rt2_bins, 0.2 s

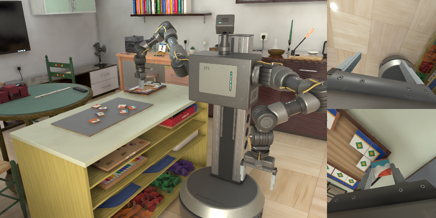R -86 -703 809, 0 1 -100, 56 83 1, 49. L 480 344 686, 0 0 -100, 0 -100 0, 110. Base. Camera 1494 593 1375, -77 -54 -34, -56 83 -3

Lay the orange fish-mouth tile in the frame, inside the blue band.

0 90 119 127 127 130 76 164 128 128 128 128 128 128 0 128 128 128
